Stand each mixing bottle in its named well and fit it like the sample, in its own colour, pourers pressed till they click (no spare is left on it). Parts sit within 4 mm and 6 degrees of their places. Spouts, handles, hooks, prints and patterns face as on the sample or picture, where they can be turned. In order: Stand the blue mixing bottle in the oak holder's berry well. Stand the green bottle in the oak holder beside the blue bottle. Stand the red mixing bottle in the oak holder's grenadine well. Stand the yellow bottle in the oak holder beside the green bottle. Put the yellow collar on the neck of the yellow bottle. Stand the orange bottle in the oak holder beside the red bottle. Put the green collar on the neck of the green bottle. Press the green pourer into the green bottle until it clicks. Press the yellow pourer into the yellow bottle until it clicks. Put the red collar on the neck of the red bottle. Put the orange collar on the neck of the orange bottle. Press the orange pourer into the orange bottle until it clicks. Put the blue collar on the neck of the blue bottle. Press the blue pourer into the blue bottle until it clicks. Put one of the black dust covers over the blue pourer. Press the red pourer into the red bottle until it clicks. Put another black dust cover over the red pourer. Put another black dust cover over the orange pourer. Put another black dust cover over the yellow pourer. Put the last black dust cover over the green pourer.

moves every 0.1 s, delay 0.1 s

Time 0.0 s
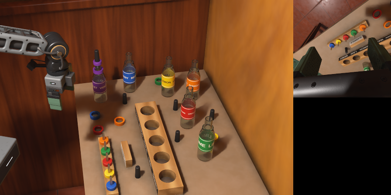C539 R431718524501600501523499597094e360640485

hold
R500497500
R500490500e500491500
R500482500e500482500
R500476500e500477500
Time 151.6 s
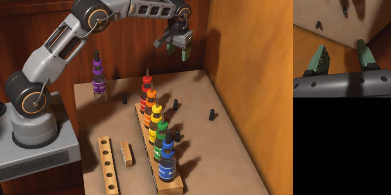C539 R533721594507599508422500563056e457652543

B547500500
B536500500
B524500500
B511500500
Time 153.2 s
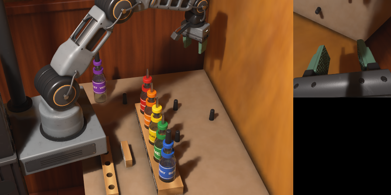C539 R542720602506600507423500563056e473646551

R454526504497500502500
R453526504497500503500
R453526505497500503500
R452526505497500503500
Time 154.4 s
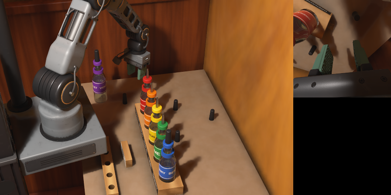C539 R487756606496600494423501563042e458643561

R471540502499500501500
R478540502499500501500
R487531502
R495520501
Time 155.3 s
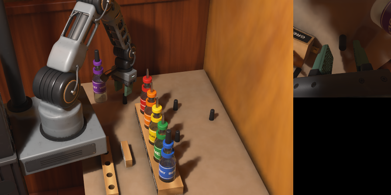C539 R475777607494600493423500563042e458654573

R500510500
R500519500
R500524500
R500523500500499500486
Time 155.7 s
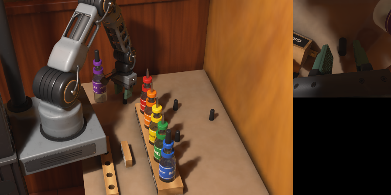C539 R475782607494600493423500563042e459657575

R500518499
R500512500
R501505500
hold
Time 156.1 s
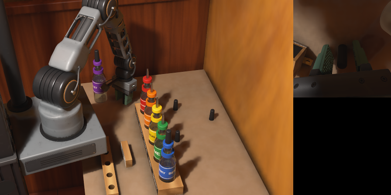C539 R475789607494600493422500563032e461663579

hold
R500500500500500500488
hold
hold
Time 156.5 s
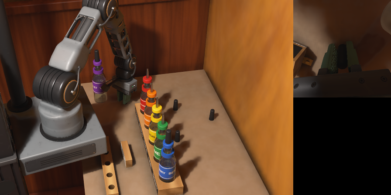C539 R475789607494600493422500563019e461663579

R499500500500500500496
hold
hold
hold
R501492499
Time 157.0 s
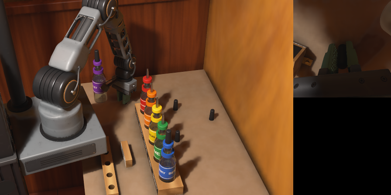C539 R475789607494600493422500563019e461663579

R501483499
R504468497500501500500
R507456495500503500500
R511449491500504500500
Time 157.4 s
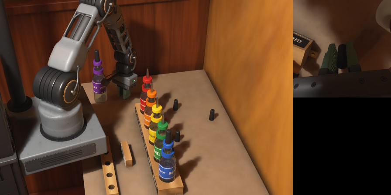C539 R476779607494600493423500564019e459657576

R514449487500504500500
R517449485500505500500
R517449483500507500500
R516450481499508501500
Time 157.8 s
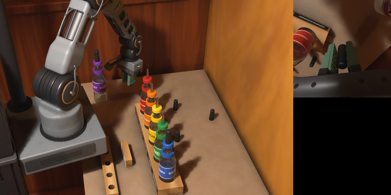C539 R482757601494600494427500569019e456643562

R516449481499509501500
R517449481499510500500
R517450481500511500500
R519453479500510500500
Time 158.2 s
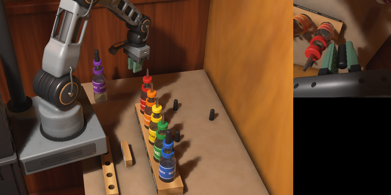C539 R490733592493600495439499579019e450631544

R520457477499509500500
R518471478499507500500
R515486482499505500500
R510501488
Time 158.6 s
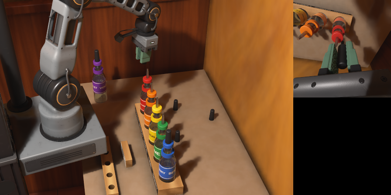C539 R497721584492600496448500585019e447629537

R505510494
R502510498
hold
R500500500
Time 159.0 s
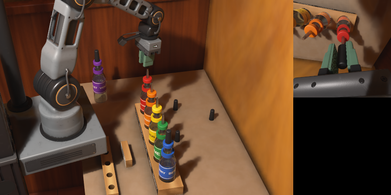C539 R499723582492600495449500586019e448629537

hold
R500501500
R500504500
R500508500
R500514501
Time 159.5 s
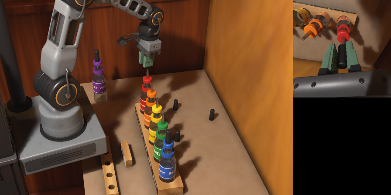C539 R499725582492600495448500586019e449629537

R500519500
R500522500
R501521500
R501516500
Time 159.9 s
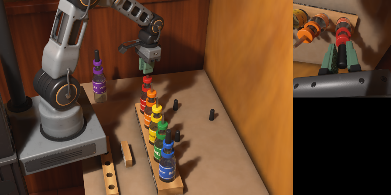C539 R499732582492600495448500586019e452631540

R500511500500500500523
R499505500
hold
R500500500
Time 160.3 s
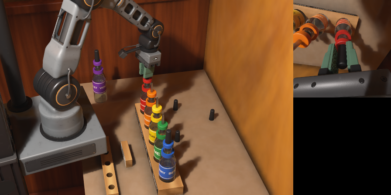C539 R499736582492600495448500586021e454632542

hold
hold
hold
hold
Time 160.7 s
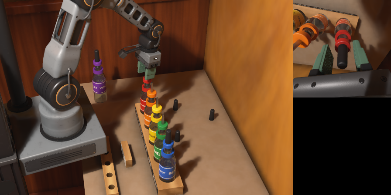C539 R499736582492600495448500586042e454632542

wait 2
R500494500
R501486500
R502474501501501500500
R504466503501502500500
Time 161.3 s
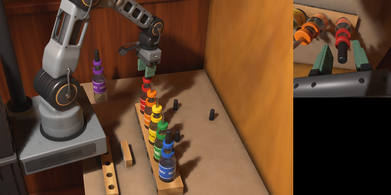C539 R499732582492600495449500586042e453631541

R509471506500504499500
R515483509500506499500
R524500513501510499500
R531515514501512498500
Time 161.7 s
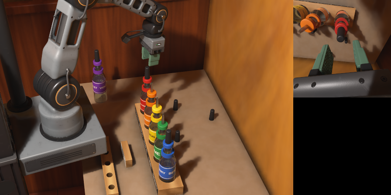C539 R504722585493600497455500589042e451630538

R534528514501514497500
R532536514501515497500
R526542514501515497500
R521545516501514497500
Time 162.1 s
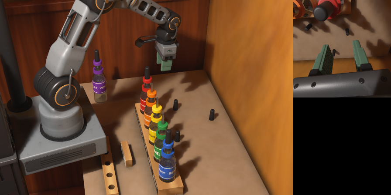C539 R518737592496600499477500597042e465640548

R517547515501512497500
R515548513501510497500
R515550508500509497500
R516550505500507498500
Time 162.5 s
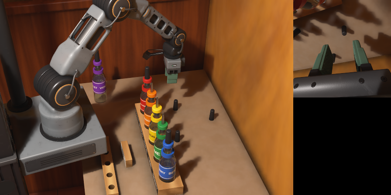C539 R525757597499600500492500600042e475652557

R514548502501505499500
R510544500501504499500
R505532500
R502520500
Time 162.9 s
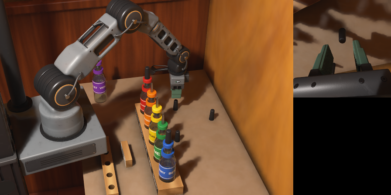C539 R530774598500600501498499600042e482662560

R501509500
hold
hold
R499500500
R499502500
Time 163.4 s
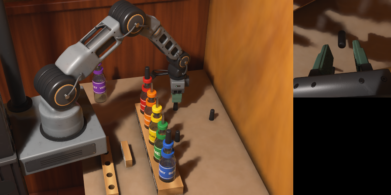C539 R530777598501600501498499600042e484666562

R500510500
R500519500
R500524500
R499524499500500500486
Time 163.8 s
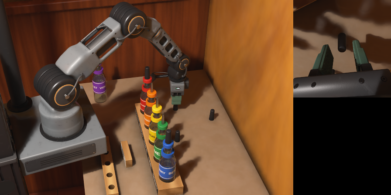C539 R530782598501600501498499600042e485670563

R500518500
R501511500
R500505500
hold
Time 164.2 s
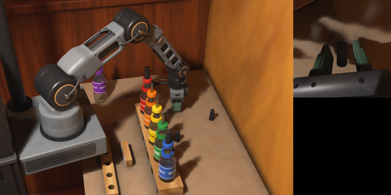C539 R530789598501600501498499600041e487674564

hold
R500500500500500500488
hold
hold
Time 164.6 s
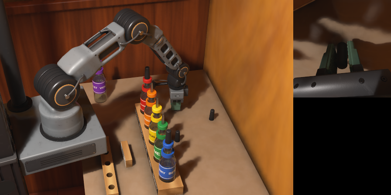C539 R530789598501600501498499600019e487674564

hold
R500500500500500500496
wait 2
R500492500
R500482499
R499467499
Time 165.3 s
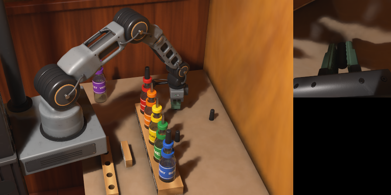C539 R530786598501600501498499600019e486672563

R498455499
R496447498500499500500
R494444496
R492444493499498500500
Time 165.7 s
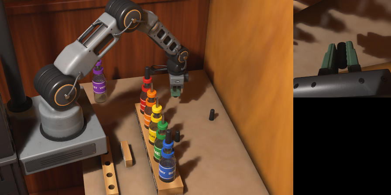C539 R528765597501600501497499600019e479657558

R491444491499498501500
R489446487500498501500
R486449481500497500500
R482454474500496500500
